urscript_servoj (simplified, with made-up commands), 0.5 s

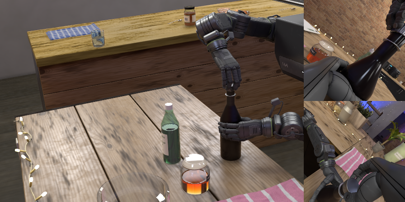R joints 109 -17 -94 28 134 -76 -48, 537 193 261, 0 0 -100, -7 100 0, 27, tips 13 19 105, 18 58 105, 4 58 105, -10 52 102, -24 54 92. L joints 8 47 -14 115 62 -20 73, 545 182 127, 34 -93 -11, -94 -34 -1, 60, tips 15 4 105, 18 -69 105, 4 -69 106, -9 -71 102, -23 -73 92. Torso joints 798. Camera 1202 1272 761, -32 -86 -39, -92 37 -7
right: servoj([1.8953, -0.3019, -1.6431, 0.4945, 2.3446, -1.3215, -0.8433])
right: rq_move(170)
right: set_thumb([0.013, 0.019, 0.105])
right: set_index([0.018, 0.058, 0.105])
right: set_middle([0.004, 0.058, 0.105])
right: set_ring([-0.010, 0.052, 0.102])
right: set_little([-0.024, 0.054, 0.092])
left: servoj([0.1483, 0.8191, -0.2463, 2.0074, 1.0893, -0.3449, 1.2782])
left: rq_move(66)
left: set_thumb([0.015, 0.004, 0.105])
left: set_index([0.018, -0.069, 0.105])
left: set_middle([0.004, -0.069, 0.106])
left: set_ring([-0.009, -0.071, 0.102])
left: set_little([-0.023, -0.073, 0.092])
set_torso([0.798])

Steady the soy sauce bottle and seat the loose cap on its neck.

right: servoj([1.8883, -0.3117, -1.6414, 0.4709, 2.3418, -1.3285, -0.8552])
right: rq_move(217)
right: set_thumb([0.014, 0.031, 0.102])
right: set_index([0.017, 0.050, 0.103])
right: set_middle([0.003, 0.054, 0.104])
right: set_little([-0.023, 0.055, 0.092])
left: servoj([0.1491, 0.8202, -0.2549, 1.9967, 1.1015, -0.3386, 1.2726])
left: rq_move(114)
left: set_thumb([0.008, -0.030, 0.105])
left: set_index([0.017, -0.048, 0.102])
left: set_middle([0.004, -0.056, 0.103])
left: set_ring([-0.009, -0.065, 0.102])
left: set_little([-0.023, -0.068, 0.093])
